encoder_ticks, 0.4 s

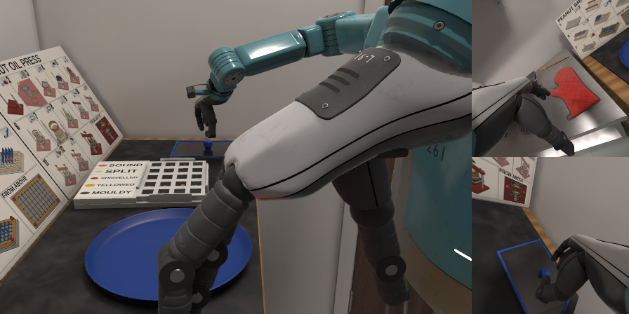R joints 115 97 -121 108 43 -81 100, 372 -624 57, 1 -5 -100, 18 -98 5, 21, tips 17 21 106, 17 72 108, 6 43 74. L joints 78 56 -41 132 66 -106 60, 446 243 237, 0 0 -100, -100 0 0, 96, tips 15 12 123, 21 -106 124, 4 -106 125. Torso joints 280. Base. Camera 517 422 391, -20 -92 -35, -98 21 0
3362,3152,673,3275,2539,1123,3184,21,17,21,106,17,72,108,6,43,74,2932,2682,1584,3553,2799,840,2727,96,15,12,123,21,-106,124,4,-106,125,280,0,0,2048

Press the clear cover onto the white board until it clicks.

3346,3151,663,3254,2534,1132,3213,21,17,21,106,16,72,108,6,43,74,2931,2682,1583,3553,2798,840,2727,96,15,12,123,21,-106,124,4,-106,125,280,0,0,2048
